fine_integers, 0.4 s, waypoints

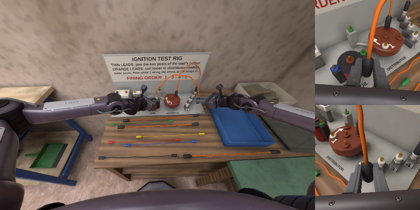R 606 -307 146, 64 54 -55, 67 -74 6, 18. L 598 -6 166, 68 -48 -55, -62 -79 -7, 19. Base. Head -3 48. Camera 135 -6 643, 66 -4 -75, -6 -100 0
60600,-30731,14552,-23486,-9460,-12972,1841,59808,-644,16638,24120,-8829,13281,1867,0,0,0,-582,8388

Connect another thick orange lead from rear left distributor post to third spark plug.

70378,-34542,14699,-23327,-6751,-14790,39,69061,-9955,16676,24003,-5806,15195,37,10,-4,1,-586,8387
